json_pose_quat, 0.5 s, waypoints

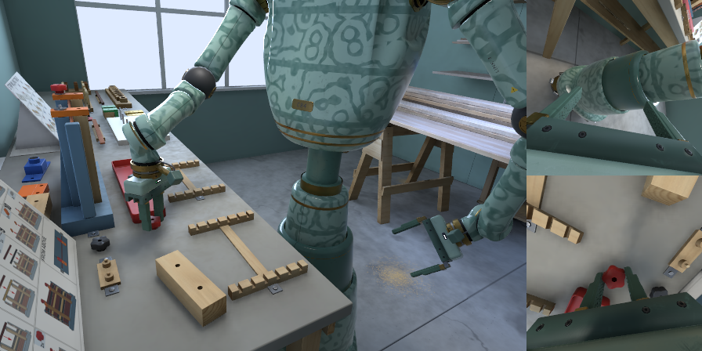R 461 -185 847, 1 1 -100, 93 37 1, 36. L -7 276 739, 30 -72 -62, -45 -68 58, 110. Base. Camera 814 428 1258, -72 -58 -39, -64 77 4
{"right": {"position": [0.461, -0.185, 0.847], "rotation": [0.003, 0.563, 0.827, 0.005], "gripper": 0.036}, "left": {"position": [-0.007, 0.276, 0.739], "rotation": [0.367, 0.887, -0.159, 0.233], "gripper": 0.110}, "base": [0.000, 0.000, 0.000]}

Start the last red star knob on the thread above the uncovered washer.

{"right": {"position": [0.459, -0.257, 1.018], "rotation": [-0.004, 0.413, 0.911, 0.000], "gripper": 0.000}}
